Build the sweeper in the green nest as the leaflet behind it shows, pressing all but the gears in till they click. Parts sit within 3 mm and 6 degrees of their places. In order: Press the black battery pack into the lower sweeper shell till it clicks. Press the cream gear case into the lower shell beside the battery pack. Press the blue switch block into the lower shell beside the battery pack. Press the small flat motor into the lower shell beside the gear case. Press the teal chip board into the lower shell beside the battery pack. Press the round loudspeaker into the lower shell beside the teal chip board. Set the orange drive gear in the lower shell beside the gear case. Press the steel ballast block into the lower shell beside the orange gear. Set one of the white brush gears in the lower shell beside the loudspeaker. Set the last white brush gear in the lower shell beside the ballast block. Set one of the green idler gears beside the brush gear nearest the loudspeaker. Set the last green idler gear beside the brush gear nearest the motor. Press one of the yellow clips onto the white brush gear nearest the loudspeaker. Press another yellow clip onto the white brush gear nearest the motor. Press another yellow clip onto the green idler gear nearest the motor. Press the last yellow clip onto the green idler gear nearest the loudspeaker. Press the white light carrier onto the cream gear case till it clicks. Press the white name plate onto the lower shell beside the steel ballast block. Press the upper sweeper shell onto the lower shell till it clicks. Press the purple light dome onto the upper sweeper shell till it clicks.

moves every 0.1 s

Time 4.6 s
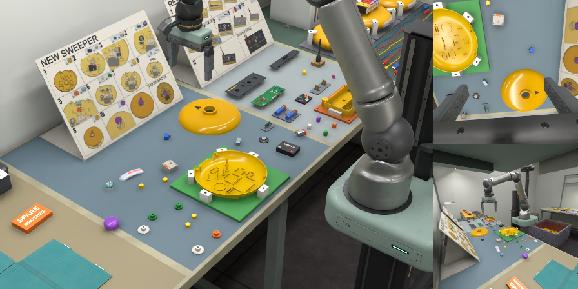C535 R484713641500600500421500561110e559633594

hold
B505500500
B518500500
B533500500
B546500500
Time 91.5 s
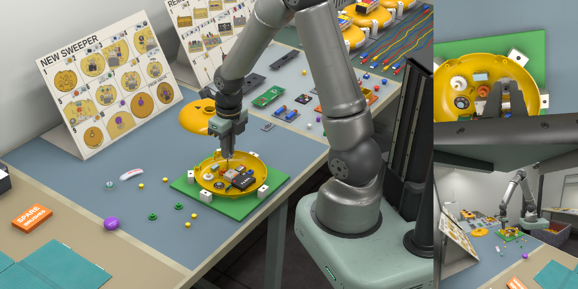C535 R509763618500600500563500577010e548631581

R499503499
R499507499
R500510499
R501511500
R501515500
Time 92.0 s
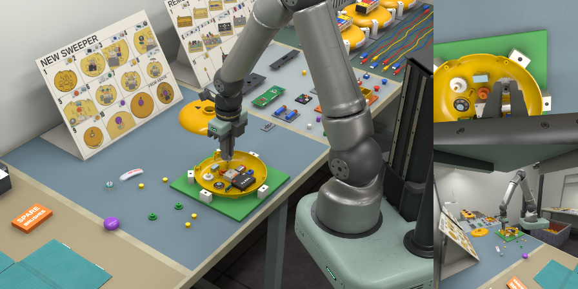C535 R509764618499600501563500577010e547631582

R501517500
R501517499
hold
hold
R501511499
R501505499
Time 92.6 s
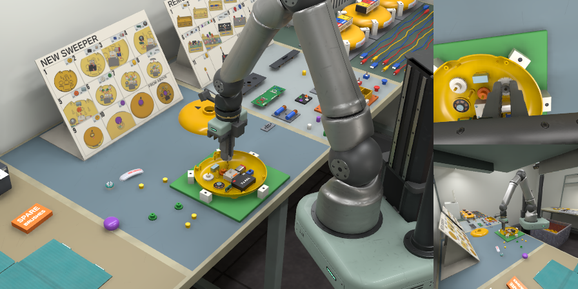C535 R509765618499600501563500577010e547632582

R501499499
R501494499
R501494500
R500497500
hold
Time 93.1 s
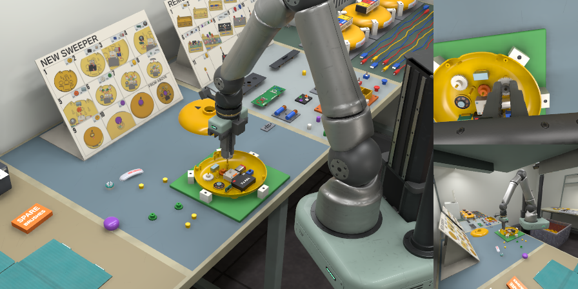C535 R509763617500600500563500577010e548631581

hold
R500504501
R500508500
R500510500
R501511500
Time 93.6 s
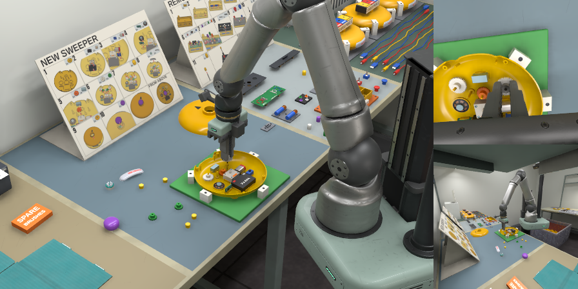C535 R509765617500600500563500577010e546632583

R501510500
R500508500
hold
R500502500
hold
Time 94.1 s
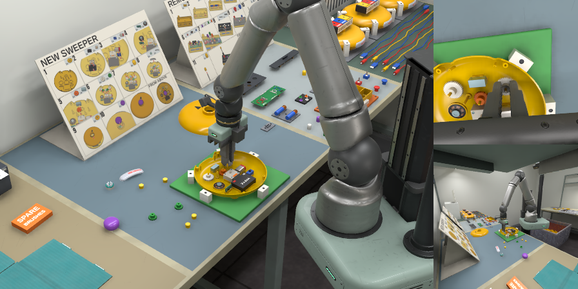C535 R509769617500600500563500577010e544633584

hold
R500500500500500500510
R500500500500500500504
R500499500
R500494500
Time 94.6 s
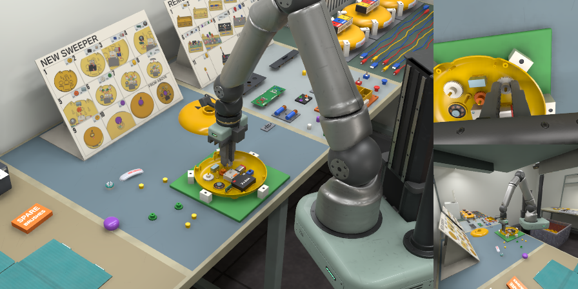C535 R509768617500600500563500577014e544633584

R499488499500499500500
R493481491500494500500
R485478482500488500500
R477486471500482499500
R470496463500477499500
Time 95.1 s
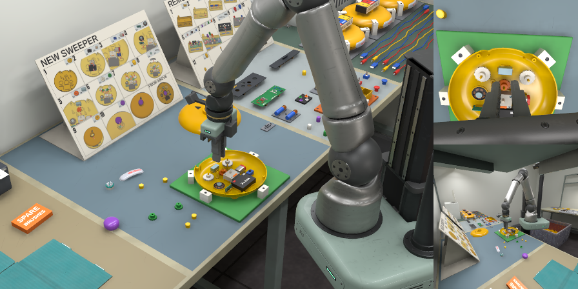C535 R502760608500600500545499589014e548629577

R467500460500475500500
R468500460500475500500
R468500460500475500500
R469501461499475500500
R471503464499477500500
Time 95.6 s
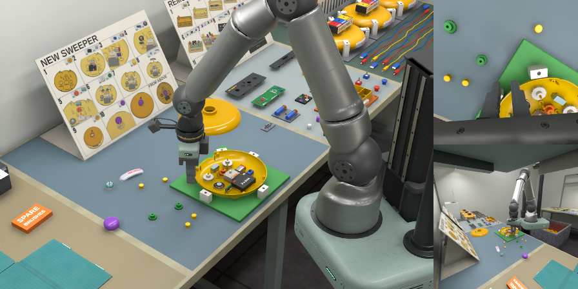C535 R485760585501600500499500600014e540631572

R475505469500480500500
R483507478500487501500
R491508489499493501500
R497505496
R499502499500499500500
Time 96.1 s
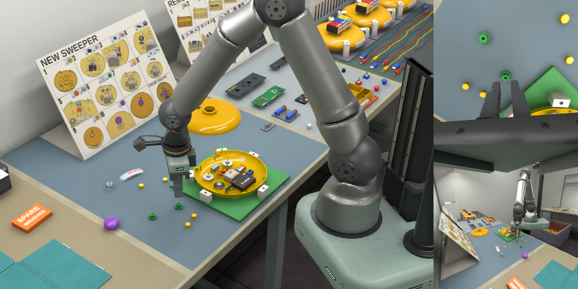C535 R478763577500600500481500598014e534634571

hold
R500500501
hold
hold
R500505500500500500509e498503505
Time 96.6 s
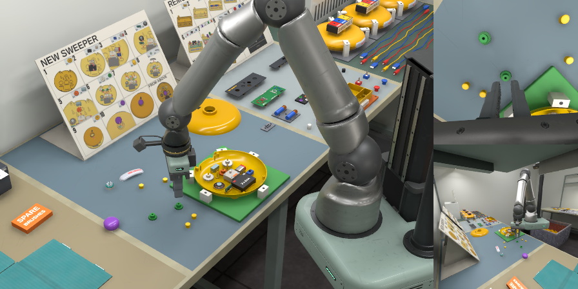C535 R478764577500600500481500598014e534634571

R501511501
R501516501
R500519500
R500517499
R500513500
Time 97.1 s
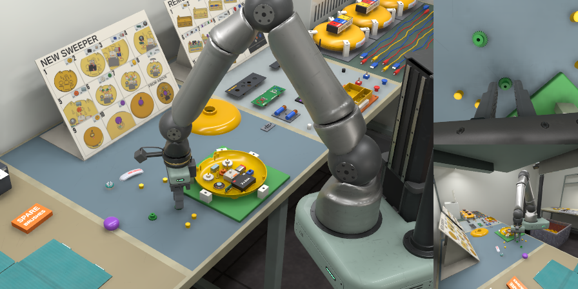C535 R479772577500600500481500598023e529638573

R500507500
hold
hold
hold
R500500500500499500477
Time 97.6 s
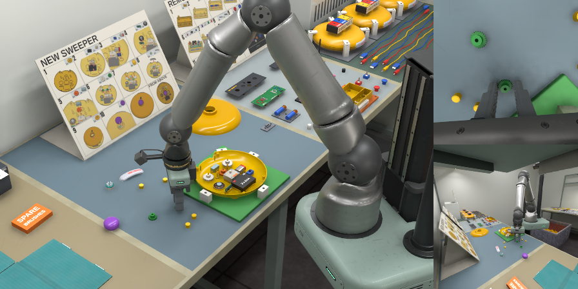C535 R479773577500600500480500598023e527639573

hold
hold
hold
R500497500
R500491500
R502481502
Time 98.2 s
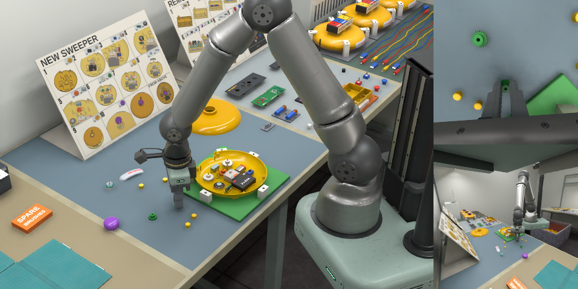C535 R479772577500600500480500598011e529638573

R505471505
R513471513500499500500
R525481525500498500500
R533491534500497500500
R535497536500497499500
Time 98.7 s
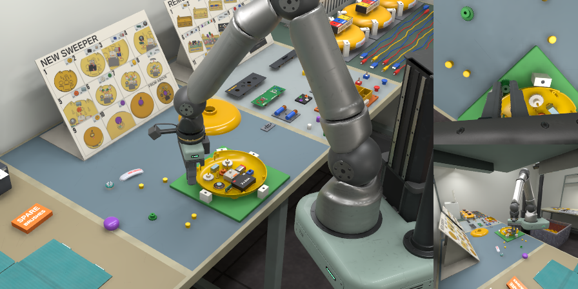C535 R488760588499600500477500597011e543630574

R534501535500497499500
R531503532500497500500
R524504524500498500500
R514506515
R506507507501499500500
